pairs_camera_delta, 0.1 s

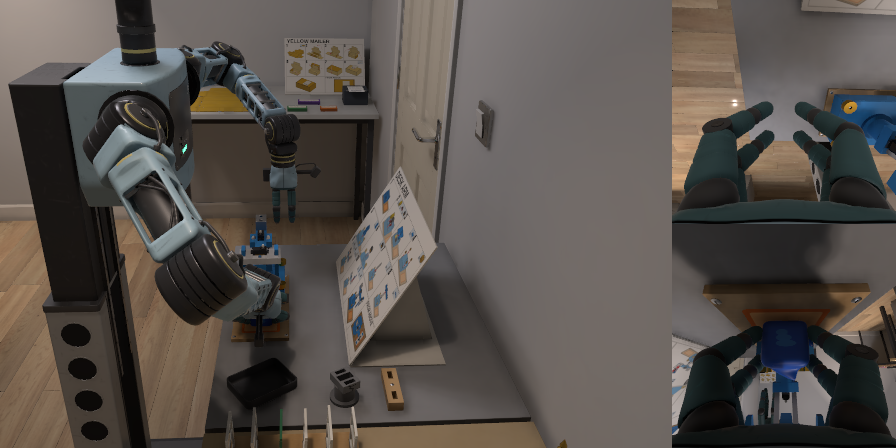R -158 186 1305, -8 33 94, -100 1 -8, 43, tips 19 -28 131, 19 31 131, -19 31 131, -19 -28 131. L -130 -24 1538, -2 90 43, 9 43 -90, 21, tips 19 19 131, 19 -19 131, -19 -19 131, -19 19 131. Base. Camera 1572, 2 -90 -43

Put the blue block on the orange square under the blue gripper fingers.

R: position x=+0 y=+2 z=+1 grip=-15 thumb thumb_x=+0 thumb_y=+15 thumb_z=-4 index index_x=+0 index_y=-24 index_z=-7 middle middle_x=+0 middle_y=-24 middle_z=-7 ring ring_x=+0 ring_y=+22 ring_z=-7 | L: position x=+0 y=+0 z=+0 rotation rx=+0.0 ry=+0.0 rz=+0.1 grip=-1 index index_x=+0 index_y=+0 index_z=+0 middle middle_x=+0 middle_y=+0 middle_z=+0 ring ring_x=+0 ring_y=+0 ring_z=+0 | base forward=+0 left=+0 turn_left=+0.0
